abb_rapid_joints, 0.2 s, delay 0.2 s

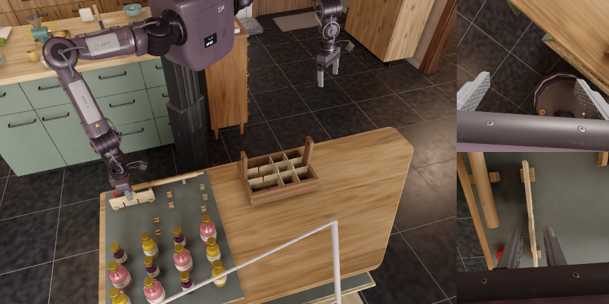R joints 67 113 -125 105 -33 -4 -158, 126 -542 79, 0 0 -100, 82 -58 0, 26. L joints 115 64 -123 111 -70 0 -47, 475 312 283, 17 0 -99, -3 -100 0, 110. Torso joints 892. Base. Camera 947 -859 1070, -48 52 -71, 77 64 -5
T_ROB_R: MoveAbsJ [67.3,113.2,-125.2,105.2,-33.3,-3.8,-157.8], vmax, fine, tool0;
T_ROB_R: g_MoveTo 26.3;
T_ROB_L: MoveAbsJ [115.3,64.5,-122.9,111.0,-69.8,-0.3,-47.4], vmax, fine, tool0;
T_ROB_L: g_MoveTo 110.0;
Set_torso [892.0];
Set_base [0.0,0.0,0.0];

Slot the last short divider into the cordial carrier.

T_ROB_R: MoveAbsJ [66.1,112.2,-125.6,104.7,-31.5,-3.7,-157.3], vmax, fine, tool0;
T_ROB_L: MoveAbsJ [115.3,64.5,-122.9,111.1,-69.8,-0.3,-47.4], vmax, fine, tool0;
Set_base [0.0,0.1,0.0];
